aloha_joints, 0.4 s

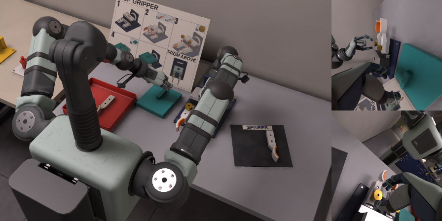R joints 108 2 18 44 -22 -101 -133, 536 -132 103, 0 -1 -100, -97 26 0, 36, tips 13 15 105, 20 63 106, 6 64 105, -8 34 55. L joints 123 26 29 101 -5 -4 -114, 581 90 83, 58 0 -82, 0 100 0, 47, tips 13 -9 104, 20 -69 105, 6 -69 105, -9 -34 55. Torso joints 723. Base. Camera -416 -481 1173, 60 33 -73, 48 -88 -1
[2.154, 0.462, 0.513, 1.755, -0.090, -0.063, -1.990, 0.58, 0.013, -0.009, 0.104, 0.020, -0.069, 0.105, 0.006, -0.069, 0.105, -0.009, -0.034, 0.055, 1.893, 0.040, 0.315, 0.771, -0.387, -1.759, -2.313, 0.45, 0.013, 0.015, 0.105, 0.020, 0.063, 0.106, 0.006, 0.064, 0.105, -0.008, 0.034, 0.055, 0.723, 0.000, 0.000, 0.000]

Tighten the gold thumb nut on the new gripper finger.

[2.154, 0.462, 0.513, 1.754, -0.090, -0.063, -1.990, 0.58, 0.013, -0.009, 0.104, 0.020, -0.069, 0.105, 0.006, -0.069, 0.105, -0.009, -0.034, 0.055, 1.870, 0.033, 0.292, 0.782, -0.403, -1.712, -2.309, 0.44, 0.013, 0.015, 0.105, 0.020, 0.063, 0.106, 0.006, 0.064, 0.105, -0.008, 0.034, 0.055, 0.723, 0.000, 0.000, 0.000]
